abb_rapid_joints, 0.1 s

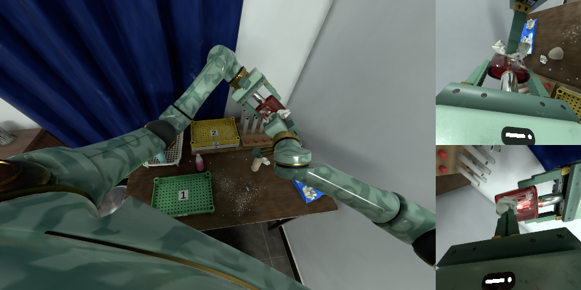R joints 61 24 -81 113 7 -83 -38, 555 -4 296, 94 27 -20, -9 78 61, 2. L joints 57 12 -24 76 108 -106 90, 582 40 314, 9 -80 -60, -33 54 -77, 76. Torso joints 358. Base. Head 24 53. Camera 128 29 637, 56 24 -79, 40 -92 0
T_ROB_R: MoveAbsJ [61.4,24.2,-81.0,112.6,7.3,-83.1,-38.2], vmax, fine, tool0;
T_ROB_R: g_MoveTo 2.1;
T_ROB_L: MoveAbsJ [57.4,12.0,-24.0,76.4,107.9,-105.9,89.8], vmax, fine, tool0;
T_ROB_L: g_MoveTo 76.1;
Set_torso [358.4];
Set_base [0.0,0.0,0.0];
Set_head [23.7,52.6];

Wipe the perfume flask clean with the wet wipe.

T_ROB_R: MoveAbsJ [62.3,20.4,-80.5,111.4,9.8,-86.3,-38.6], vmax, fine, tool0;
T_ROB_R: g_MoveTo 2.2;
T_ROB_L: MoveAbsJ [57.7,12.1,-24.0,75.6,109.2,-106.3,90.5], vmax, fine, tool0;
T_ROB_L: g_MoveTo 66.1;
Set_base [0.0,0.1,0.0];
